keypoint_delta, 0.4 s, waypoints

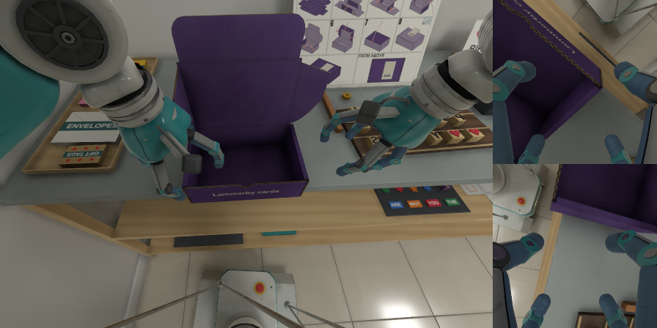R 179 269 212, -33 94 12, 43 3 90, 76, tips 0 -45 123, 45 0 123, 0 44 123, -44 0 123. L -101 263 181, 12 99 10, -2 10 -99, 94, tips 0 54 123, 54 0 124, 0 -54 123, -54 0 123. Base. Head 3 56. Camera 1184, 0 83 56, 100 0 0

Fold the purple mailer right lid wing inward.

R534508525467487523511501505t500500500i501500500m500501500r499500500 L557499527403494500546513458t500500500i501500500m500499500r500500500 B500500500
